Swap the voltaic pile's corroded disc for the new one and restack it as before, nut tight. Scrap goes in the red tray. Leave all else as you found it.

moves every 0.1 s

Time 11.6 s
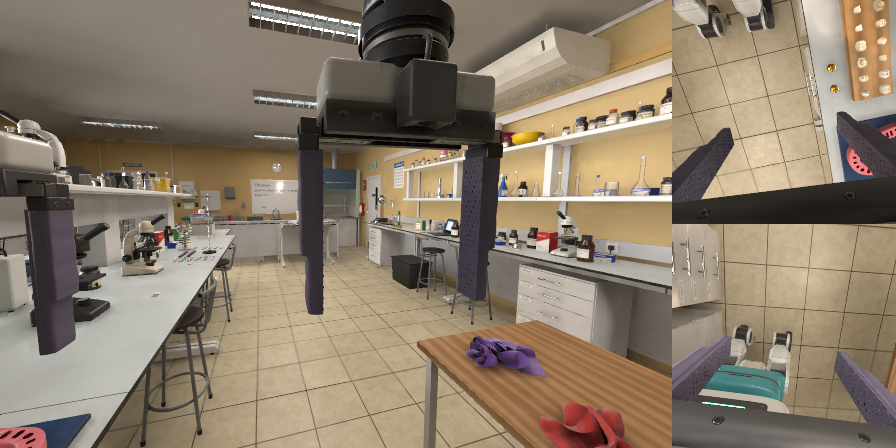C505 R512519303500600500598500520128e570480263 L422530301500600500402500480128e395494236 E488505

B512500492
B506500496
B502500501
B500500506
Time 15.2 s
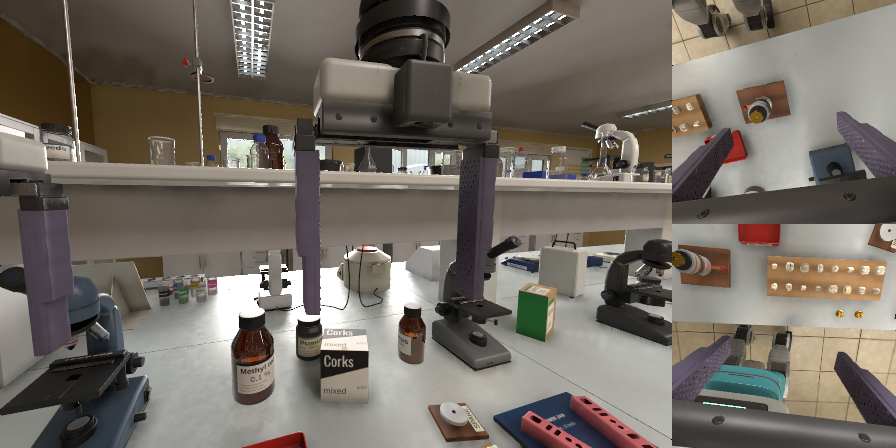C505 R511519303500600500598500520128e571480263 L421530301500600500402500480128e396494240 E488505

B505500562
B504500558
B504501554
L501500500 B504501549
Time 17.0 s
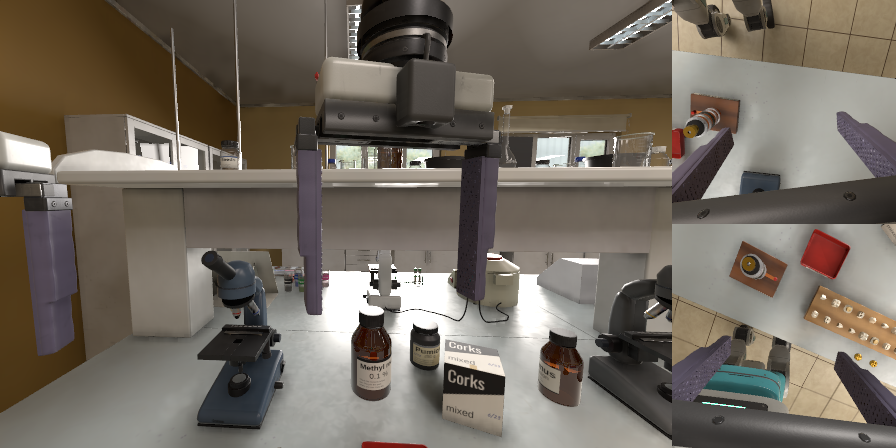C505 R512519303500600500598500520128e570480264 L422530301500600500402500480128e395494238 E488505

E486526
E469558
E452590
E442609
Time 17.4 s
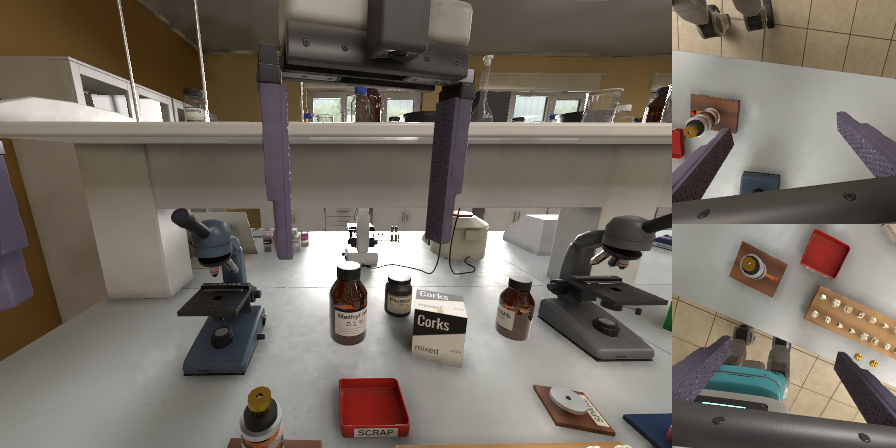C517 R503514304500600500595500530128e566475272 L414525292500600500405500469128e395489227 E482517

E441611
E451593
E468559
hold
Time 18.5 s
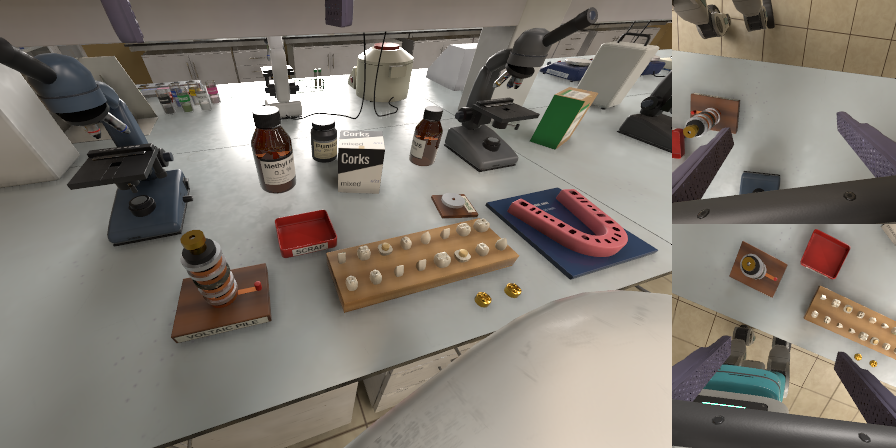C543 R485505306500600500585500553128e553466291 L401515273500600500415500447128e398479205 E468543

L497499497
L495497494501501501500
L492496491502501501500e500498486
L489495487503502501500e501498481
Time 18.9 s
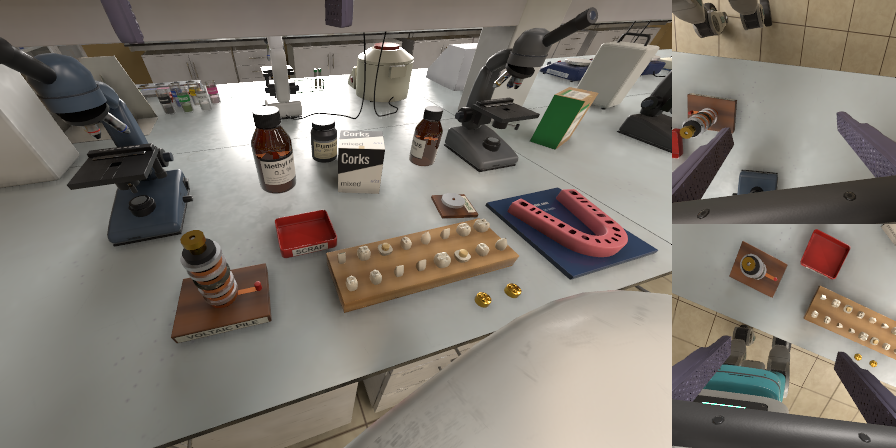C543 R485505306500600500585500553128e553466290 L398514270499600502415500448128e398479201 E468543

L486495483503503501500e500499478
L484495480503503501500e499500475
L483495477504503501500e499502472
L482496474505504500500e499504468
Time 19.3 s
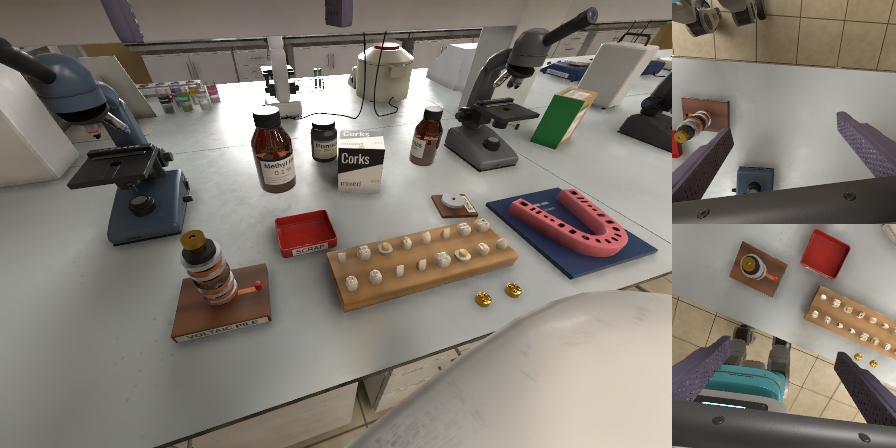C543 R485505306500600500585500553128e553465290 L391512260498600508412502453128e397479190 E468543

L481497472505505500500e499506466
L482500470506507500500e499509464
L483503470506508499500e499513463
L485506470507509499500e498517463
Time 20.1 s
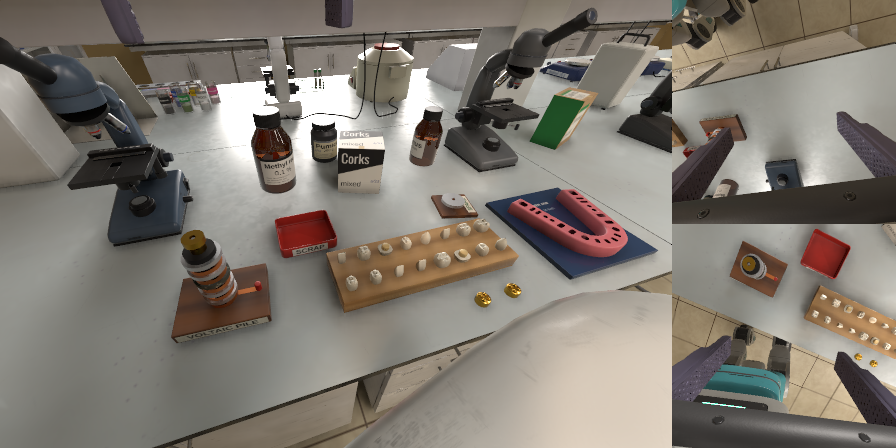C543 R485505306500600500585500553128e553465291 L380519237509595531402514485128e395495158 E468543

L503523488510519498500e494535477
L507523494511521498500e492537482
L512523501512523499500e491536488
L517522507513526500500e489537494
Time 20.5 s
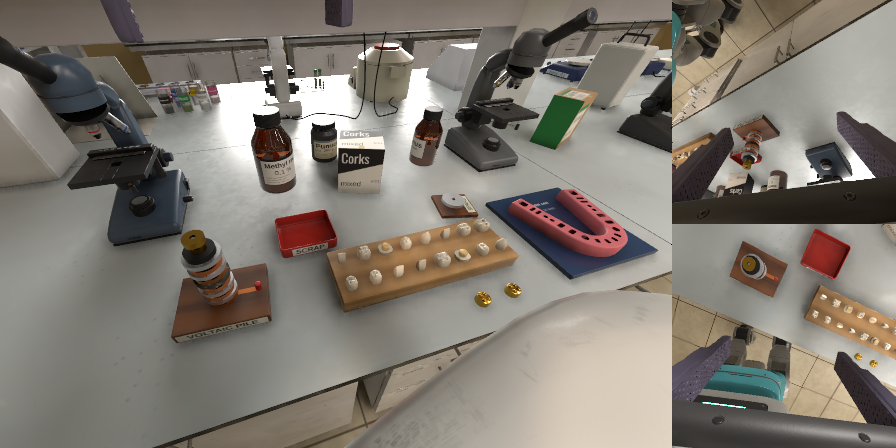C543 R485505306500600500585500553128e553466291 L384530235524587542404515522128e392512150 E468543

L521520512513527501500e487537501
L526518516513528502500e486535507
L530515518514529503500e486532511
L533512520514530504500e486528516
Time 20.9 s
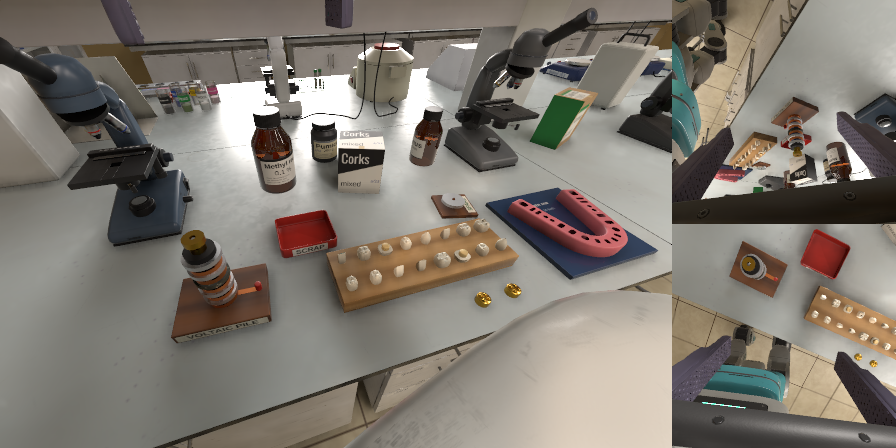C543 R485505306500600500585500553128e553465291 L396537242540579546423503563128e385528153 E468543

L536509520514530505500e485525521
Re500500500 L539507519514530506500e486520524
L540504517514529507500e486515526
L540502514513529508500e487510527
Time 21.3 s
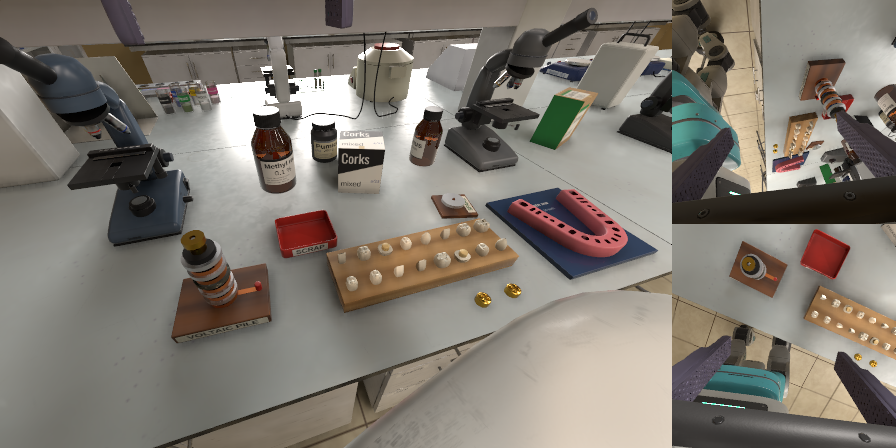C543 R485505306500600500585500553128e553466291 L413540250553575541460480589128e379537164 E468543

L539503511512527508500e489505526
L537502509511526507500e491500525
L534502506510524507500e492498525
L531502503509522507500e494496523
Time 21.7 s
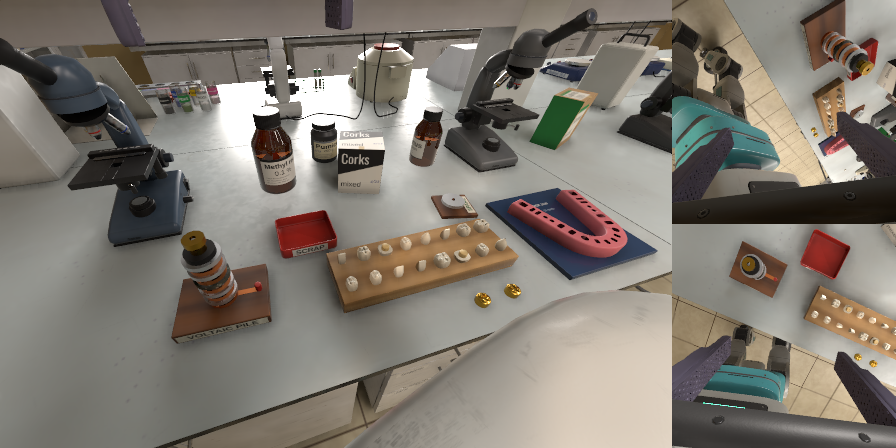C543 R485505306500600500585500553128e553465291 L429541254558576531500463593128e375538176 E468543

L528503501508520507500e495495522
Re501500500 L525503500507518507500e496493518
L521503499506515506500e499492515
L517503498504513504500e499493513
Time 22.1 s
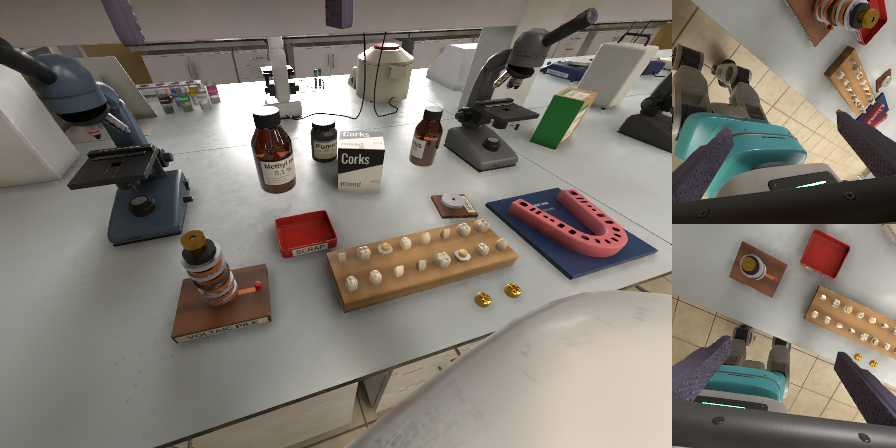C543 R485505306500600500585500553128e553465291 L440543253557579523528455585128e373535184 E468543

L513502498503510503500e499495510
L509502499503507503500e499498508
L505502499502505502500e500498505
L502501499
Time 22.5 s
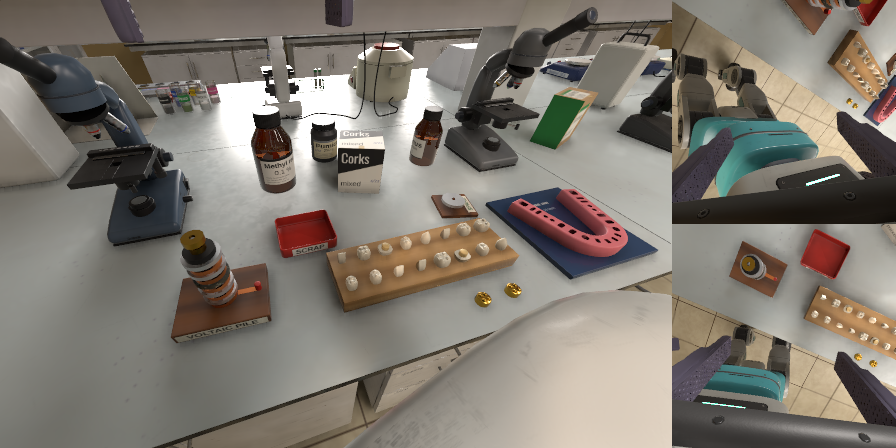C543 R485505306500600500585500553128e553465291 L443543253556581520538454580128e373533188 E468543

hold
hold
hold
R497504501500505500500e499501504 L493502505499499502500
R494508502500511500500e497503508 L483504511499498505500
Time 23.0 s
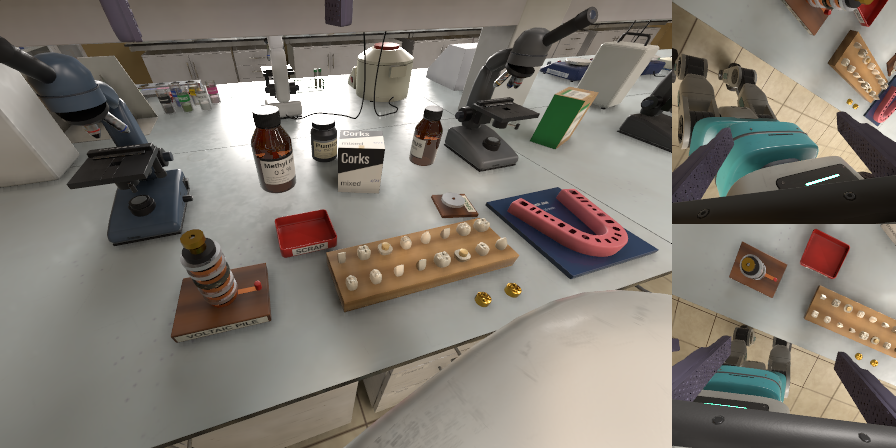C543 R484505306500600500586500550128e552466291 L442543254555581520538455581128e373533189 E468543

R491510503500515500500e495504510 L472507519498497509500
R490511503500517500500e494504509 L463510525496496512500
R489512503500517500500 L457512529495495513500
R489512503500517500500 L454512531494495514500
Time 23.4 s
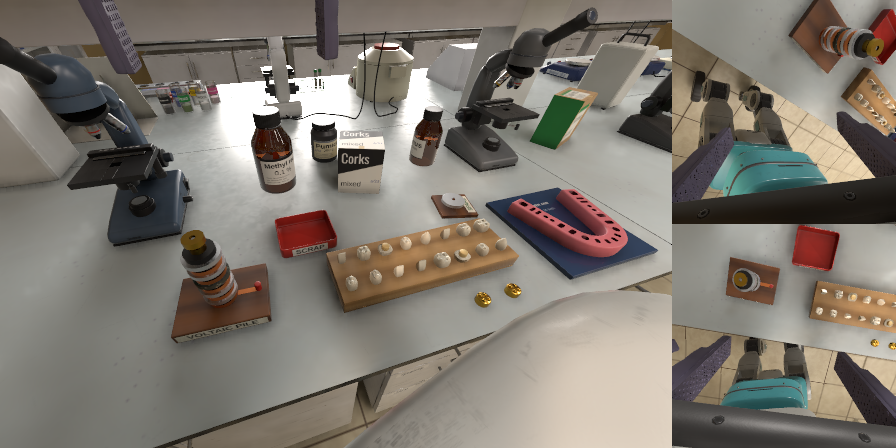C543 R480510308500600500596500528128e550467294 L427548264541590518540465585128e373532197 E468543

R490512502500517500500e494502502 L452512531494494515500e503485523
R490512502500517500500e494504506 L452512531494493515500e504476516
R490512502500517500500 L452511530493493514500e506473516
R489512503500517501500 L453511530493492514500e509470521
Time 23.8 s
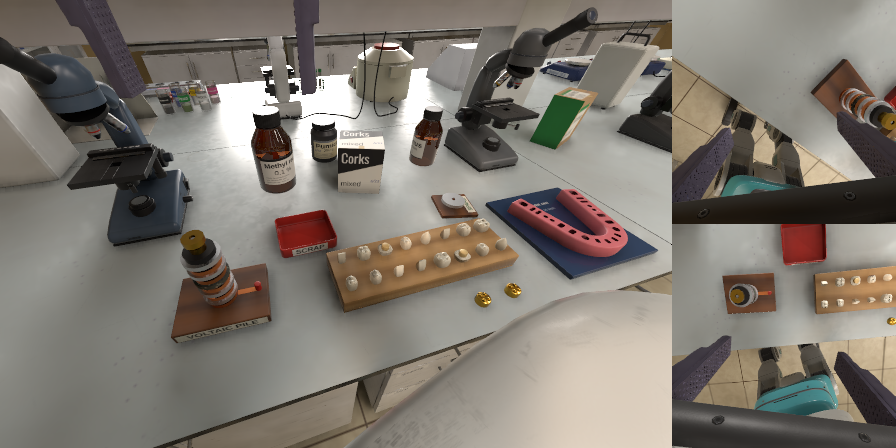C543 R475516309500600500600500501128e546468295 L406553277520597510537483591128e375523207 E468543

R489512503500517501500e493502503 L455510529493492514500e511471521
R490511503500518500500e493505507 L459508526494493512500e512473521
R490512503500518500500 L469506519495495509500e510482518
R489512503500517500500 L480504512497496506500
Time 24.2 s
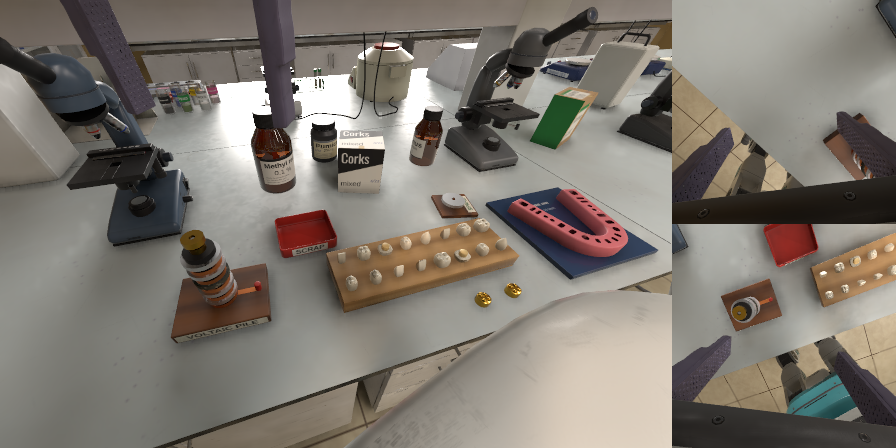C543 R471521310500600500597500474128e543469297 L389557288503600500529499596128e379513216 E468543

R490511502500517500500 L490502506
R490511502500517501500e493504502
R490512502500517501500e492506506 L500500500501500501500
R489512503500517500500
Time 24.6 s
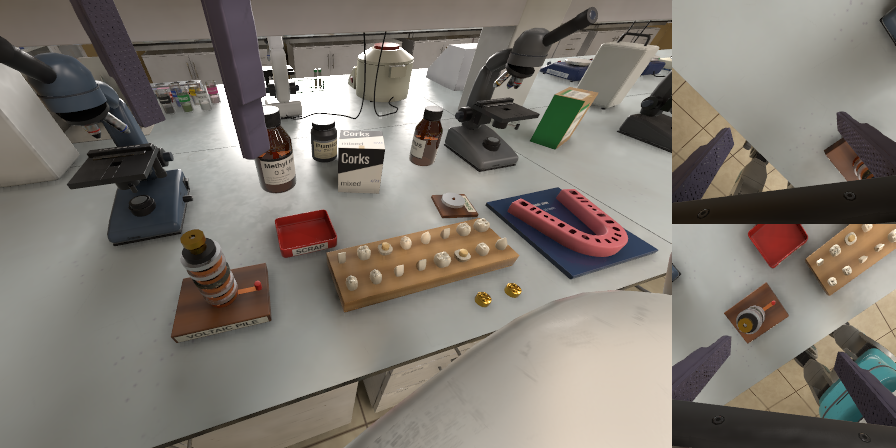C543 R466526311500600500586500450128e539471298 L387557289500600500528500596128e380512218 E468543

R489511503500517500500
R490512502500517500500e492503503
R490512503500517500500e492505506
R490512503500517500500e491504503
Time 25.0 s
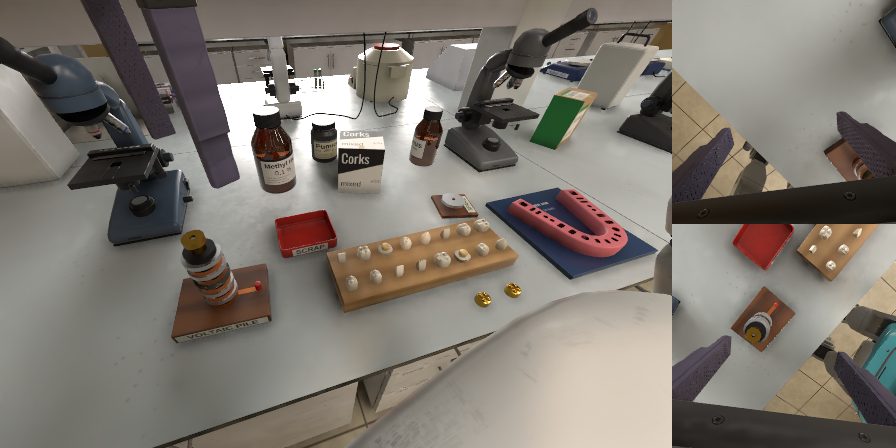C543 R461532312500600500570500429128e535472299 L387557289500600500528500596128e380512218 E468543

R489512503500517500500
R489512502500517501500
R490512502500517501500e492504502
R490512503500517500500e491507505
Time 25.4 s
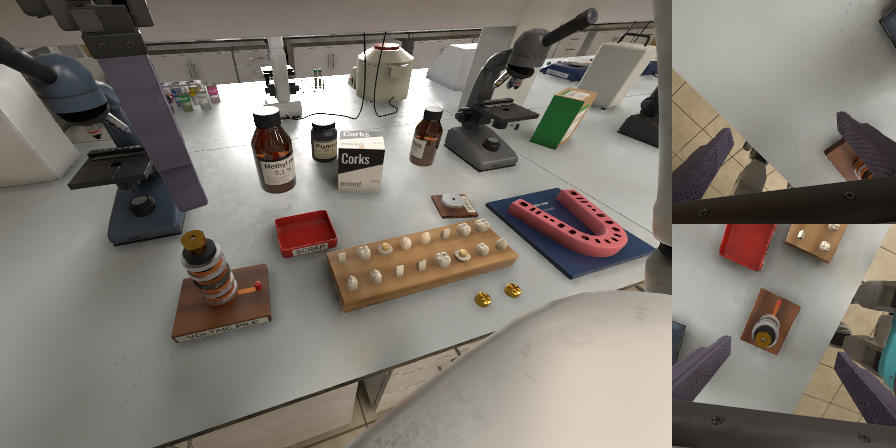C543 R457537313500600500549500413128e531474299 L387557289500600500528500596128e380512218 E468543

R489512503500517500500e490506503
R489512503501517500500
R490511503501518500500
R490511502500518500500e491506502
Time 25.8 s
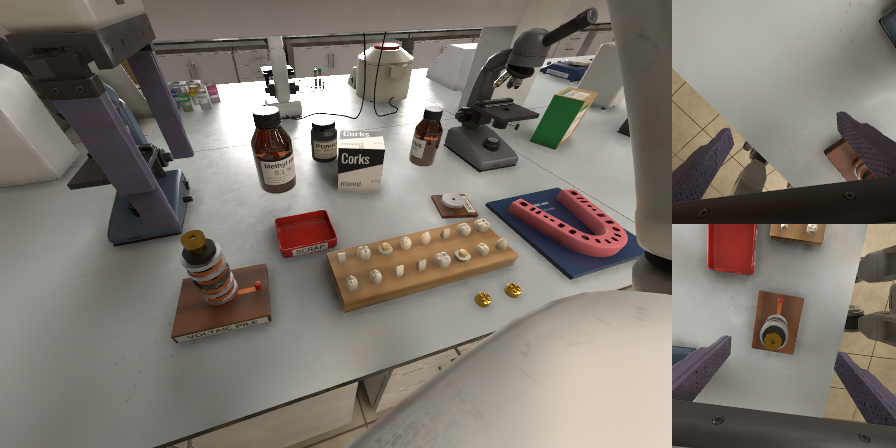C543 R452542315500600500523500403128e526476299 L387557289500600500528500596128e380512218 E468543

R490512502500517500500e492508506
R490514503500517501500e491507504
R490517503500517501500 L500500500
R491521502500515500500e491508504
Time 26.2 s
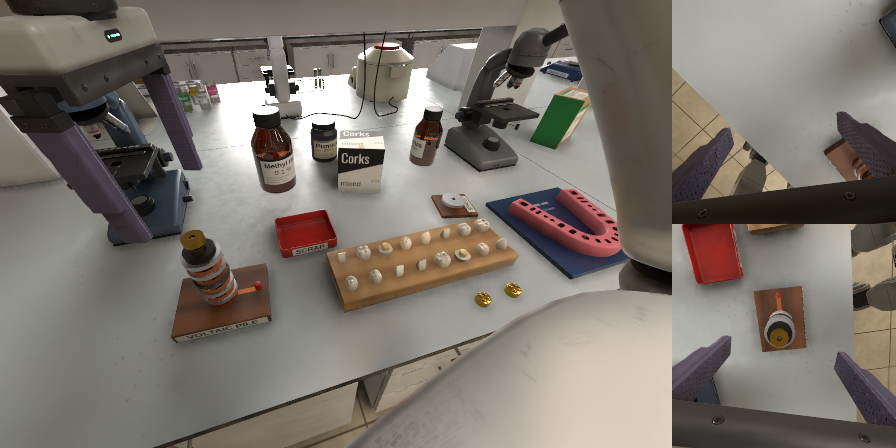C543 R448548316500600500497500400128e521479301 L387557289500600500528500596128e380512218 E468543

R493520502500510500500e494510509
R497517501500505500500
R499510500
hold
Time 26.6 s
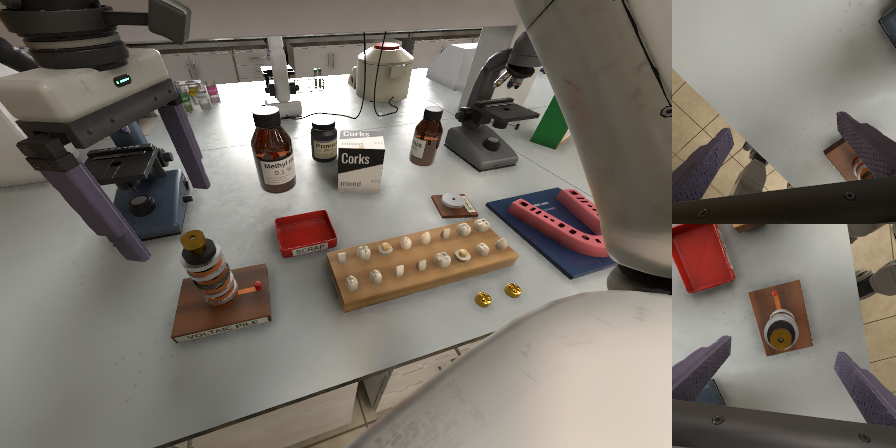C543 R446556316500600500486500401128e519482304 L387557289500600500528500596128e380512218 E468543

hold
hold
R502508502500498500460
R503517504500497500460
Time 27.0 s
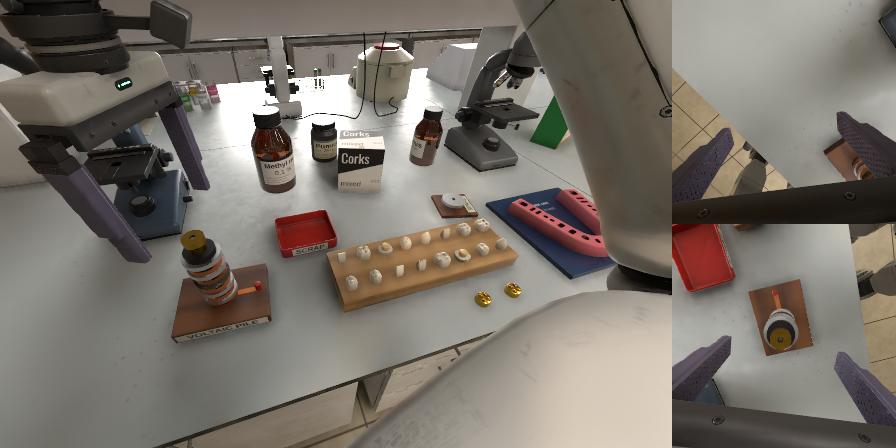C543 R446557316500600500488500401128e520483304 L387557289500600500528500596128e380512218 E468543

R503524504500497500460
R502527502500498500460
R501522501500500500460
R500514500500500500468
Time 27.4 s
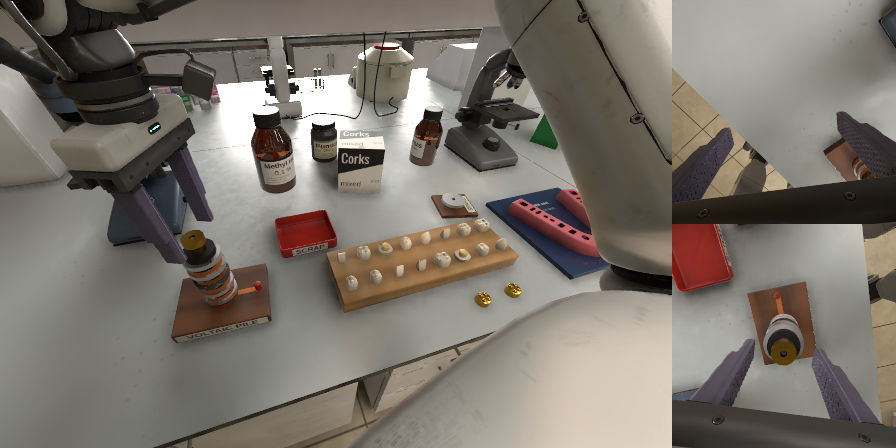C543 R447567317500600500490500400060e520485307 L387557289500600500528500596128e380512218 E468543

R500507500
hold
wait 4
R500499500500500500460
R500500500500500500460
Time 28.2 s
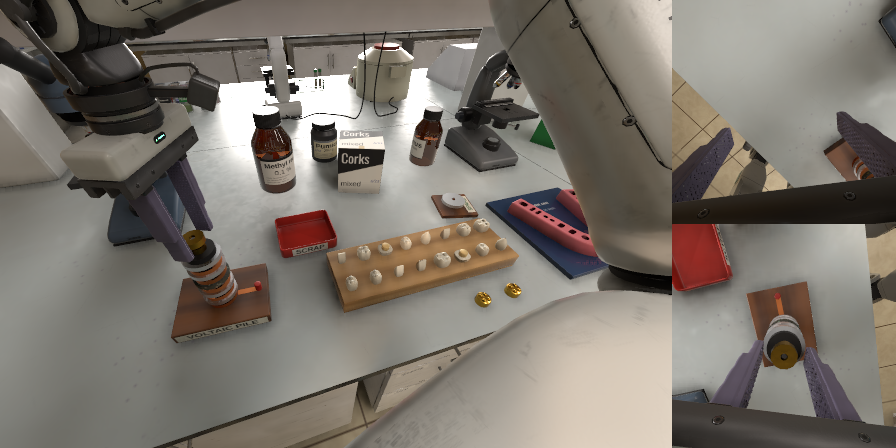C543 R447569318500600500491500400050e520486308 L387557289500600500528500596128e380512218 E468543

R500500500500500500460
hold
hold
R500500500500500500468
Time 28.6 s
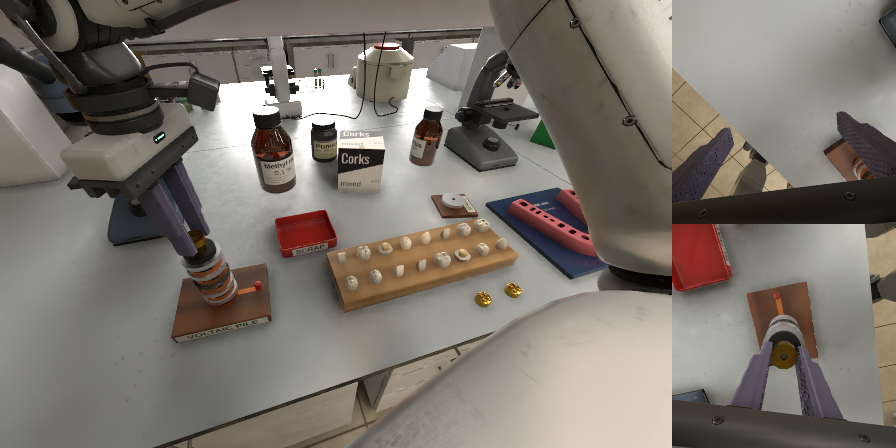C543 R447569317500600500491500400029e520486308 L387557289500600500528500596128e380512218 E468543

R500500500
hold
R500500500500495500500
R500500500500486500500
R500500500500480500500
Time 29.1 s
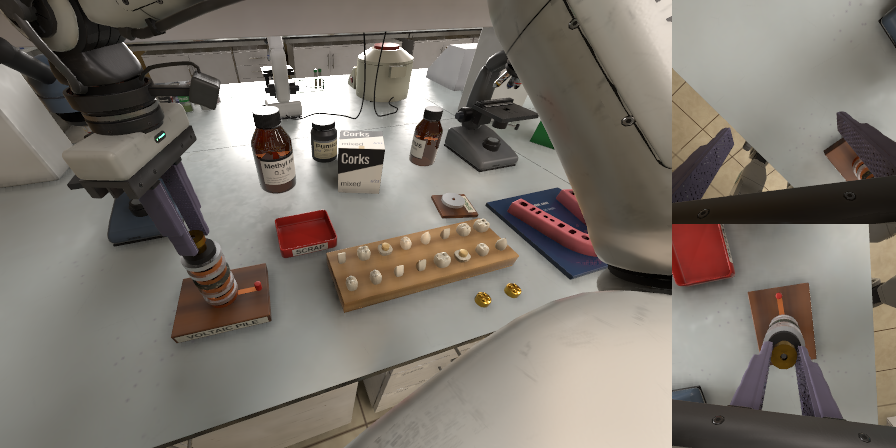C543 R447569317500600500499500400029e520487308 L387557289500600500528500596128e380512218 E468543

R500500500500478500500
R500500500500478500500
R500500500500478500500e502502503
R500500500500483501500
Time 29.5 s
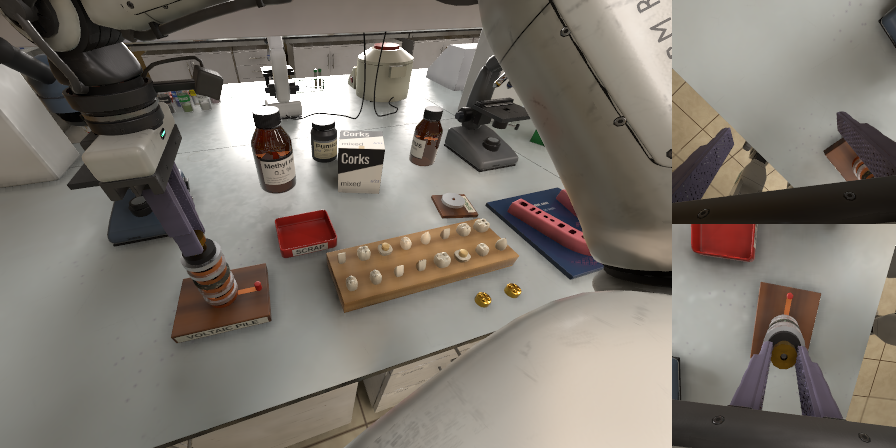C543 R447569317500600500532500405029e520488311 L387557289500600500528500596128e380512218 E468543

R500500500500492500500
hold
hold
R500500500500478500500
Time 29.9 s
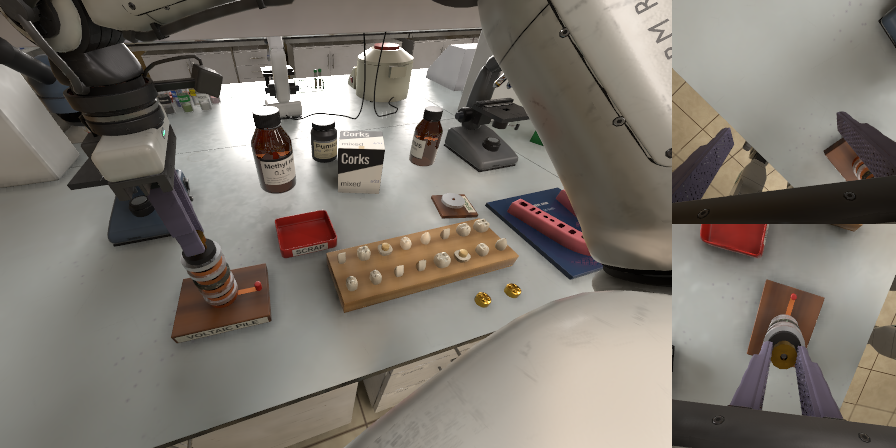C543 R447569318500600500539500408029e521489311 L387557289500600500528500596128e380512218 E468543

R500500500500455500500
R500500500500446500500e503511510
R500500499500446500500
R500500499500446500500
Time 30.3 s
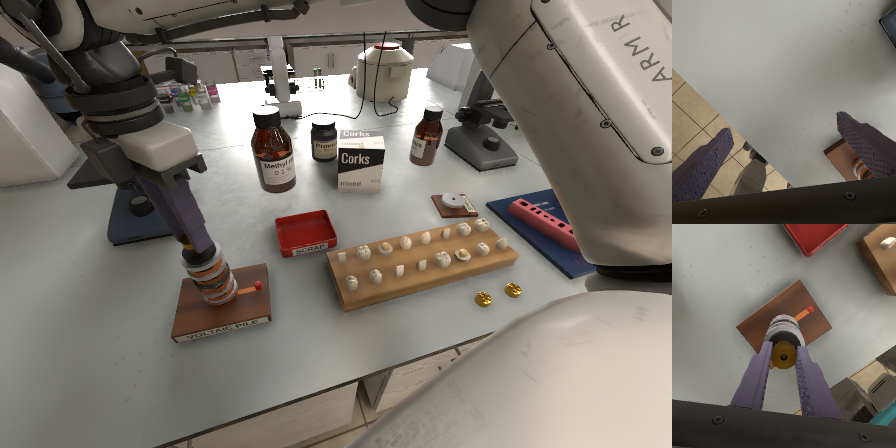C543 R447569318500600501591500459029e522493315 L387557289500600500528500596128e380512218 E468543

R500500499499446500500e501511509
R500500499499446500500
R500500499500446500500
R500500499500446500500e500510506
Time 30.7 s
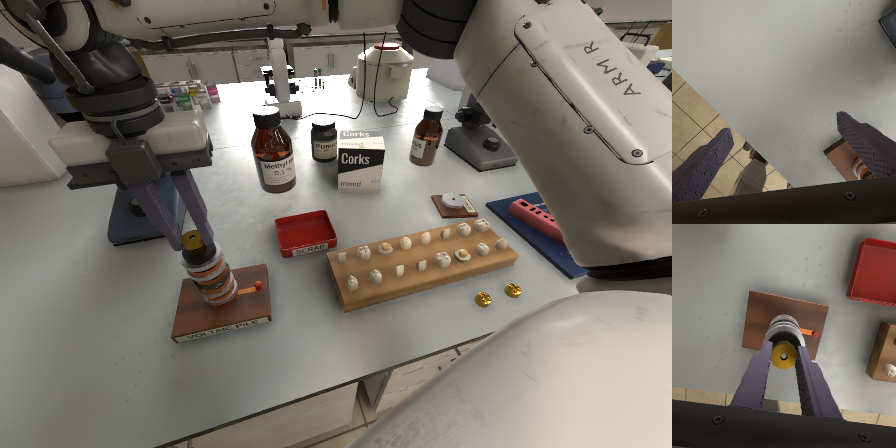C543 R447569318500600501592500539029e522498319 L387557289500600500528500596128e380512218 E468543

R500500499499446500500
R501500499500446500500
R501500500500449500500e498507504
R501500500500468499500
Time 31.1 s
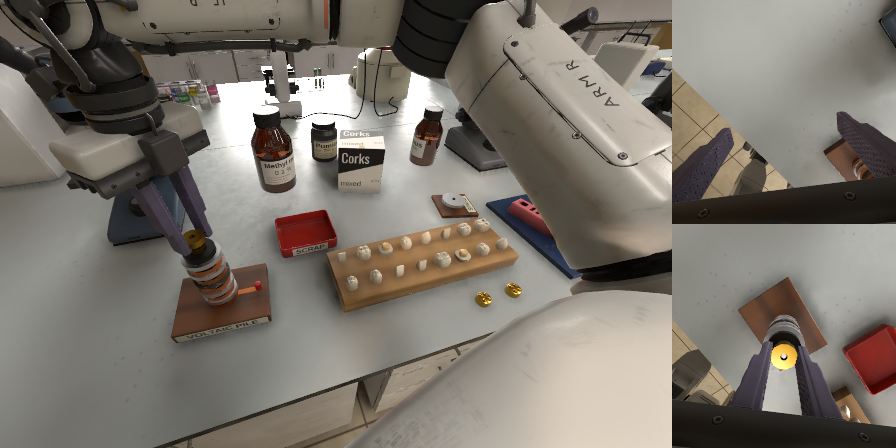C543 R447569317499600500536500593029e522502322 L387557289500600500528500596128e380512218 E468543

hold
hold
hold
R501500500500500500515
hold
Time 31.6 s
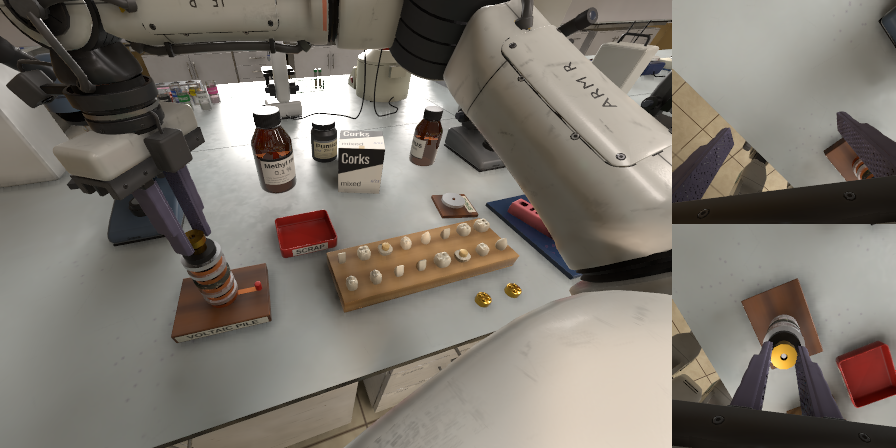C543 R447569318499600500527500596029e522503322 L387557289500600500528500596128e380512218 E468543

hold
hold
hold
hold
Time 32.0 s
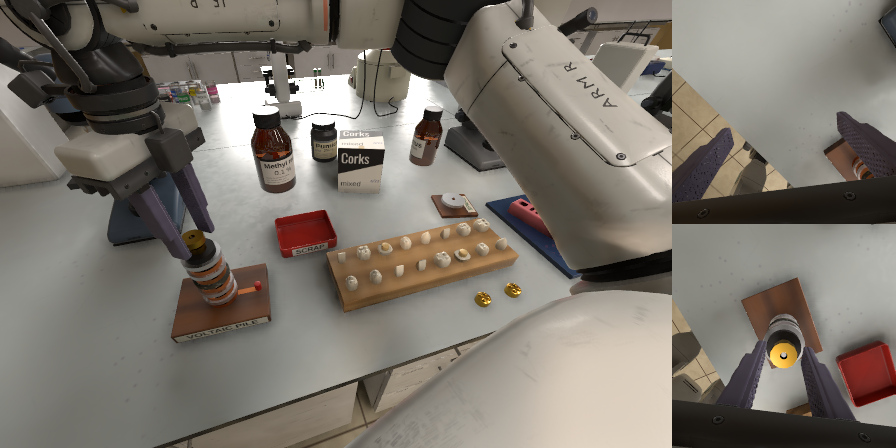C543 R447569317500600500527500596044e522503322 L387557289500600500528500596128e380512218 E468543

R499500500500513500500
R499500500500534500500
R500500500500549500500
R500500500500554500500
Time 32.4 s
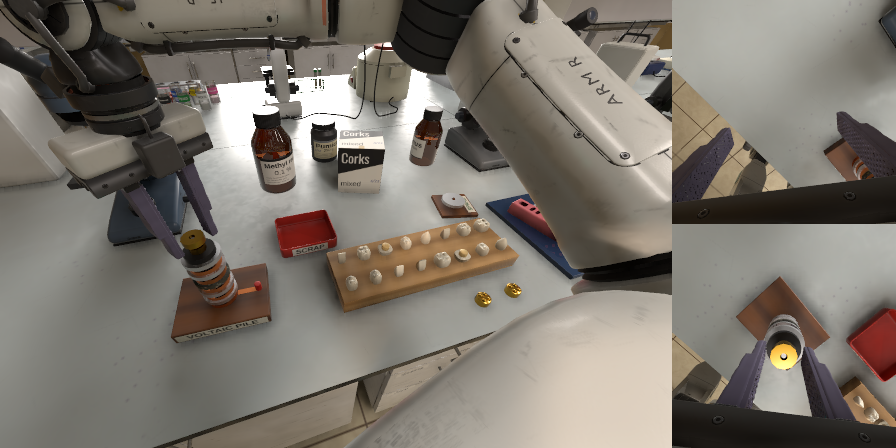C543 R447569318500600500566500576044e522501321 L387557289500600500528500596128e380512218 E468543

R500500499500554500500e500488493
R500500500500554500500
R500500500500554500500
R500500500499554500500e500489491
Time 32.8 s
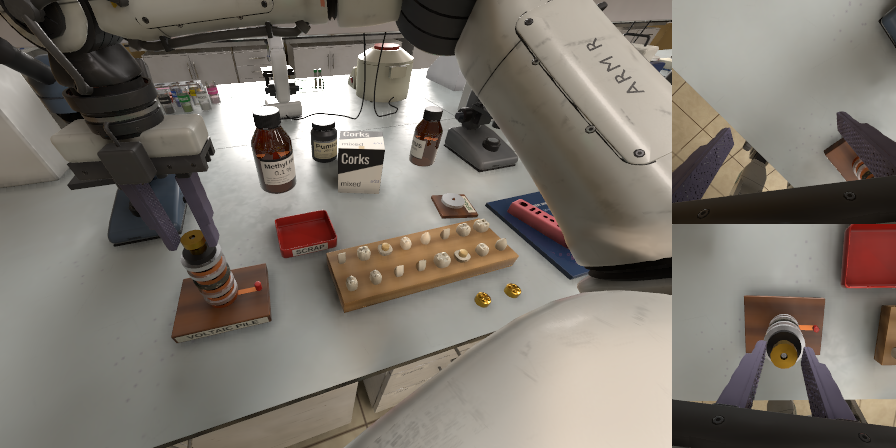C543 R447569317500600500600500503044e522497318 L387557289500600500528500596128e380512218 E468543

R500499500500553500500
R500499500500553500500
R500500500500554501500e499488491
R500501501500554500500
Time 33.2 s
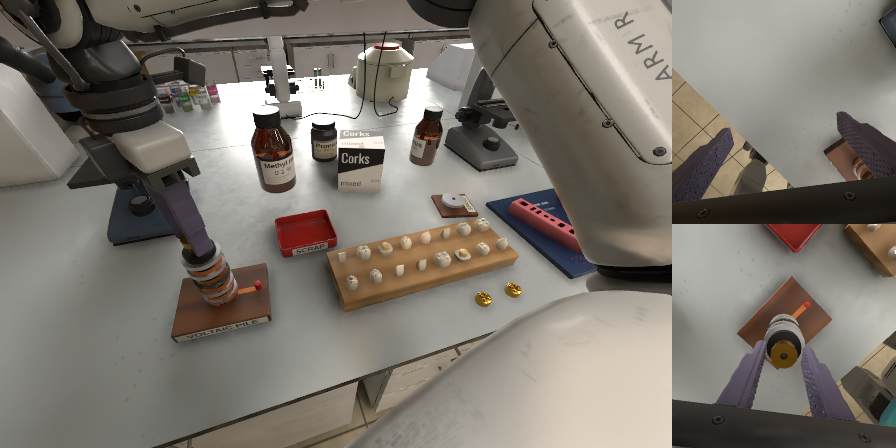C543 R447569317500600500570500429044e521491313 L387557289500600500528500596128e380512218 E468543

R500500500500554500500
R500500500500554500500e497488487
R500500500500554500500
R500499500500554500500e498493492
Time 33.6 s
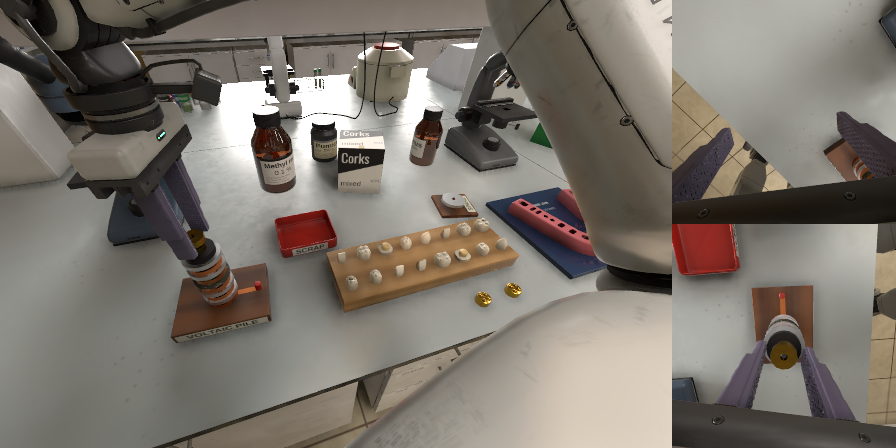C543 R447569317500600500495500400044e520486308 L387557289500600500528500596128e380512218 E468543

R500500500500553500500e500497498
R500500500500553500500e500499499
R500500500500554500500e500501501
R500500500500554500500e500500500
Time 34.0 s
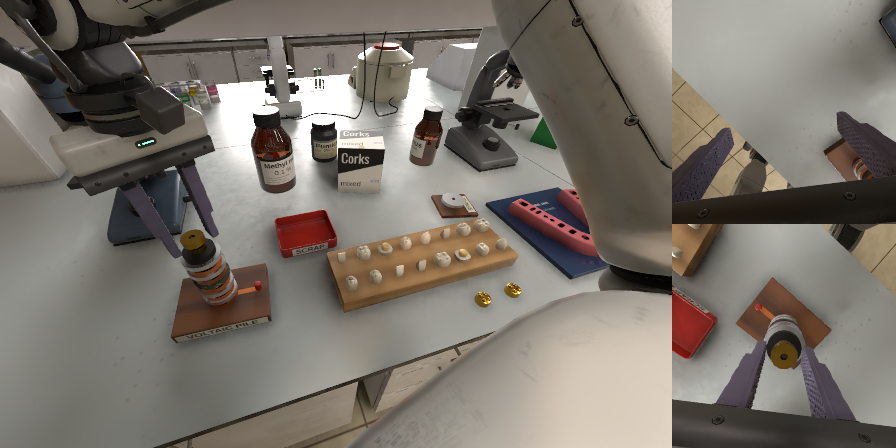C543 R447569317500600500424500435044e520486308 L387557289500600500528500596128e380512218 E468543

R500500500500554500500e500499499
R500500500500554500500e500500500
R500500500500554500500e499500499
R500500500500554499500e499500499
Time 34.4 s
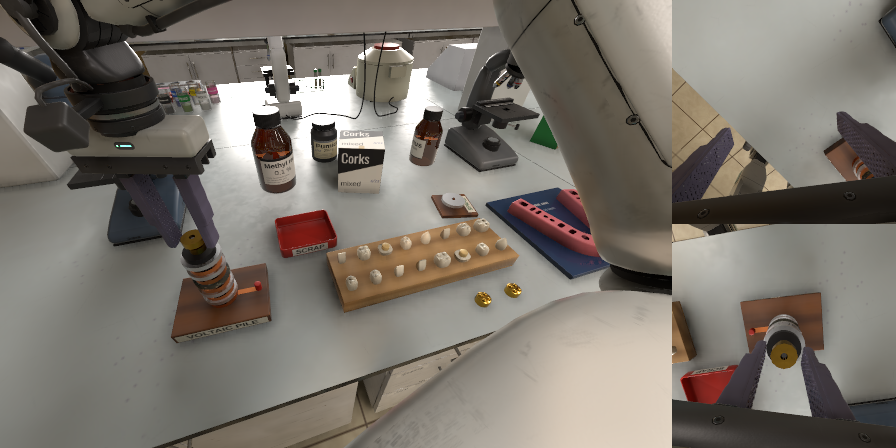C543 R447569317500600500401500512044e520485307 L387557289500600500528500596128e380512218 E468543

R500500500500554499500e499500500
R500500500500554500500e501501502
R500501500500553500500
R500500500500553500500
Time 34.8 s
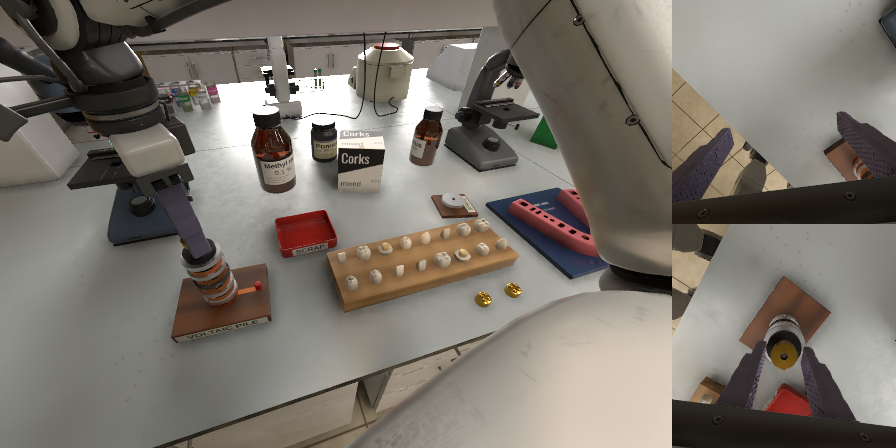C543 R447569317500600500441500581044e519485307 L387557289500600500528500596128e380512218 E468543

R500499500500542500500
R500500500500520500500
hold
R500500500500500500500
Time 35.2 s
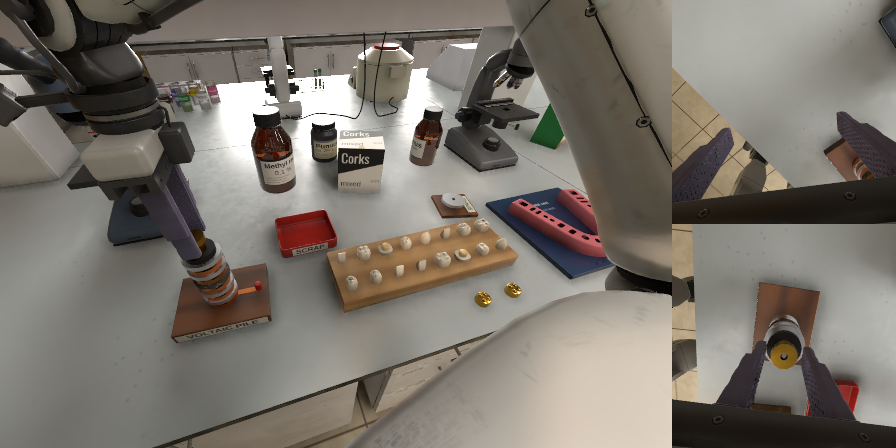C543 R447569318500600500475500597044e518483304 L387557289500600500528500596128e380512218 E468543

hold
R500499500500500500460
R500499500500500500460
R500500500500500500460
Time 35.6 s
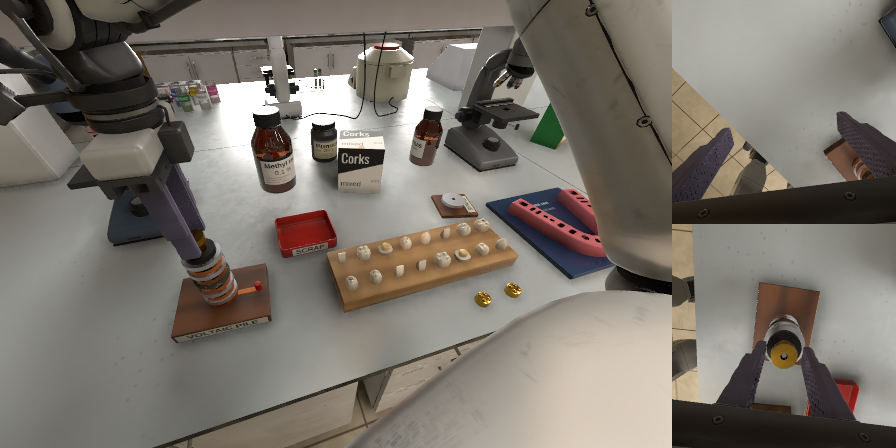C543 R447569317500600500475500597044e518483304 L387557289500600500528500596128e380512218 E468543

hold
R500500500500500500490
R500500500500500500490
R500500500500487500490
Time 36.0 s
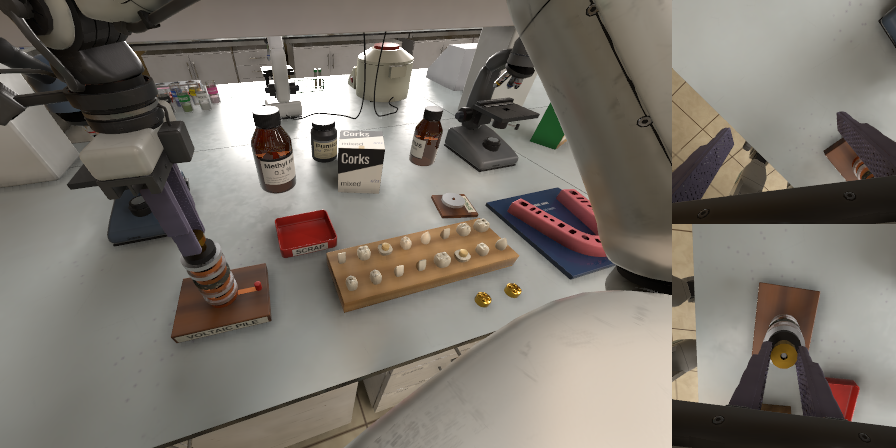C543 R447569317500600500473500596030e518483304 L387557289500600500528500596128e380512218 E468543

R500500500500465500500
R500500500500451500500
R500500499500447500500
R500500499500447500500
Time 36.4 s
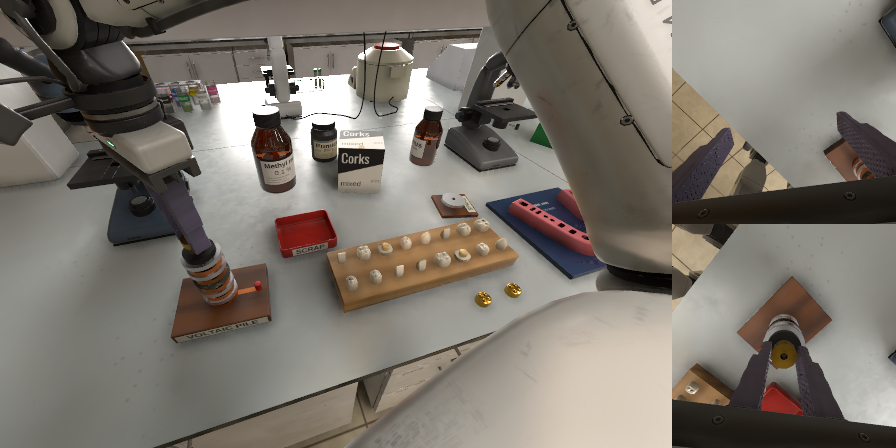C543 R447569317500600500416500554030e520487309 L387557289500600500528500596128e380512218 E468543

R500500499500446500500
R500500499500446500500
R500500499499446500500
R500500499499446500500
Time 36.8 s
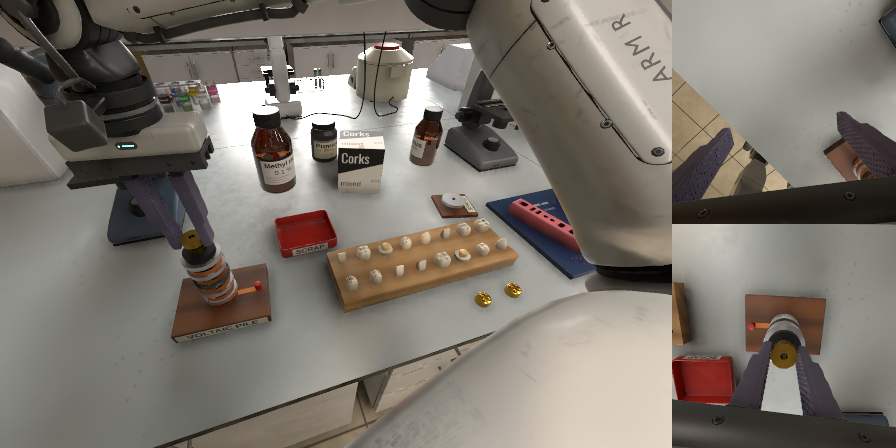C543 R447569317500600500403500475030e521492314 L387557289500600500528500596128e380512218 E468543

R500500499500446500500
R500500499500446500500
R500500499499446500500e501509507
R500500499499446500500
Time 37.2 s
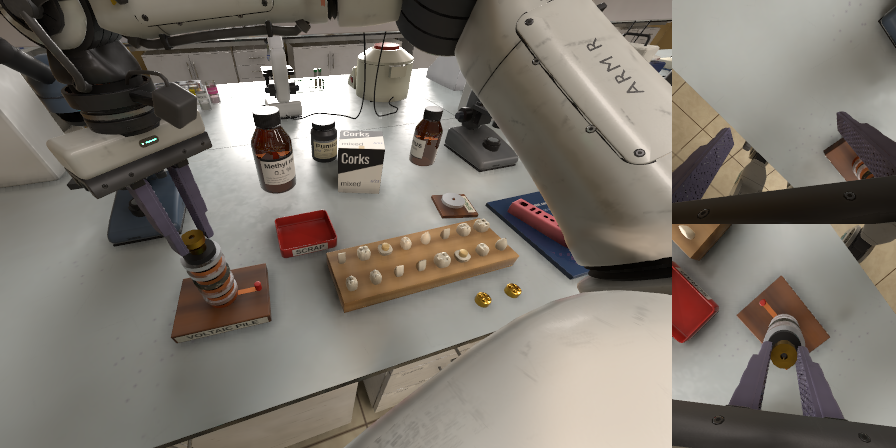C543 R447569317500600500453500412030e522497318 L387557289500600500528500596128e380512218 E468543

R500500499500446500500
R500500499500446500500
R500500499500446500500
R500500499500446500500
